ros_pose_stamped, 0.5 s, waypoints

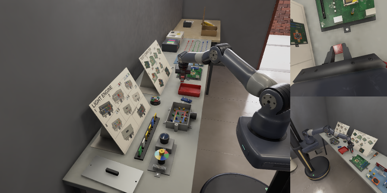R 416 -655 44, -4 -42 -91, -100 9 0, 25. Base. Camera 525 793 771, 11 -84 -53, -99 -11 -2
pose: {position: {x: 0.4161, y: -0.6549, z: 0.0439}, orientation: {x: 0.658, y: -0.721, z: 0.145, w: 0.160}}
gripper: {position: 0.0254}
base: {forward: 0.0000, left: 0.0000, turn_left: 0.000}

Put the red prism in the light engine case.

pose: {position: {x: 0.4138, y: -0.6351, z: 0.1439}, orientation: {x: 0.658, y: -0.721, z: 0.147, w: 0.161}}
gripper: {position: 0.0000}
